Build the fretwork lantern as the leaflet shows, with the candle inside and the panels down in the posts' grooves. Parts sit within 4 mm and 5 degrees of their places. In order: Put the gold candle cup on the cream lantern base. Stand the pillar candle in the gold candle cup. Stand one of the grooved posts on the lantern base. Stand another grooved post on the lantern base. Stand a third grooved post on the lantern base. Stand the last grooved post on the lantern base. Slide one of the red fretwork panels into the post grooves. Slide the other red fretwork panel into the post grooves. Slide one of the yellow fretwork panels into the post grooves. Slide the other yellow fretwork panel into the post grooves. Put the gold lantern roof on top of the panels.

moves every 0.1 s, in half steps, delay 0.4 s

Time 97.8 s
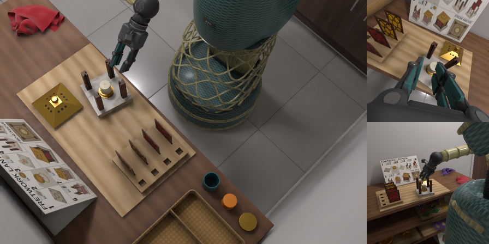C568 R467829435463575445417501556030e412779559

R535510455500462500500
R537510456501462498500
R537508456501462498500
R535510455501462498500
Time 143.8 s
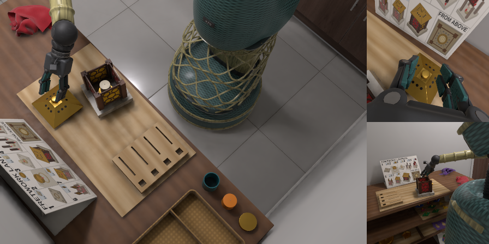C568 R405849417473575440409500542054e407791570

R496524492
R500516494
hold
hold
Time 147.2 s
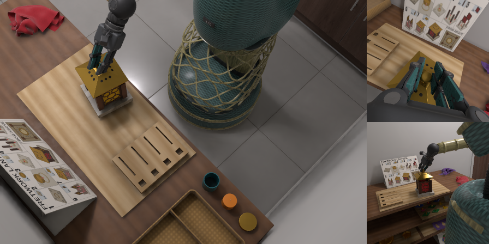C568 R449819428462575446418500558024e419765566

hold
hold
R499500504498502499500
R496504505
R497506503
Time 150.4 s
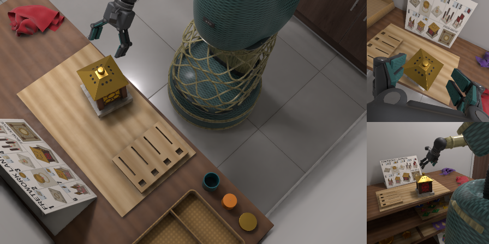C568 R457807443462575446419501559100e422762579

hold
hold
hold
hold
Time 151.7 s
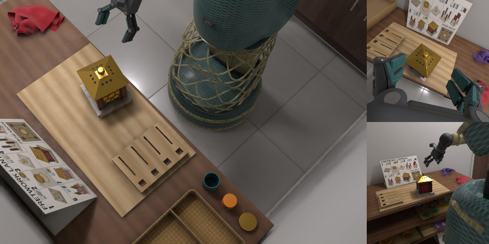C568 R462802452462575446419501559100e424761586

done
